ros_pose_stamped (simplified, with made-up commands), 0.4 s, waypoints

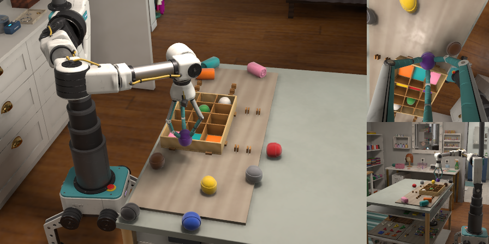R 485 -345 133, 0 0 -100, -94 34 0, 36, tips 0 -24 199, 22 13 199, -21 13 199. Base. Camera 668 -1788 1158, -11 82 -56, 99 10 -4
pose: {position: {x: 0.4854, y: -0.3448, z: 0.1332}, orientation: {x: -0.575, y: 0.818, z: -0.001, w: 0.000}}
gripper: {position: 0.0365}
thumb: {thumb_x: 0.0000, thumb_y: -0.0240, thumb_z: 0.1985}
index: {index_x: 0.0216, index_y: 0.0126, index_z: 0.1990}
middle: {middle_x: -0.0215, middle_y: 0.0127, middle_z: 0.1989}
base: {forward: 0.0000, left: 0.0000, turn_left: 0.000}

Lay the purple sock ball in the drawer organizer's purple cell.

pose: {position: {x: 0.4529, y: -0.1729, z: 0.1323}, orientation: {x: -0.640, y: 0.768, z: 0.000, w: 0.000}}
gripper: {position: 0.0216}
thumb: {thumb_x: 0.0000, thumb_y: -0.0155, thumb_z: 0.1963}
index: {index_x: 0.0087, index_y: 0.0057, index_z: 0.1950}
middle: {middle_x: -0.0089, middle_y: 0.0064, middle_z: 0.1951}
base: {forward: 0.0000, left: -0.0001, turn_left: 0.000}
